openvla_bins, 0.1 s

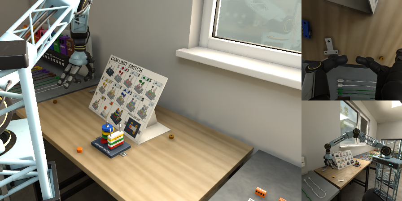R -378 -106 1456, -3 91 41, -63 30 -72, 21, tips 0 -24 158, 30 125 157, 0 21 160, -30 125 157. Camera 636, 3 -90 -43

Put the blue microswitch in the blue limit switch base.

146 129 139 128 132 131 35 128 128 128 128 128 128 128 128 128 128 128 128
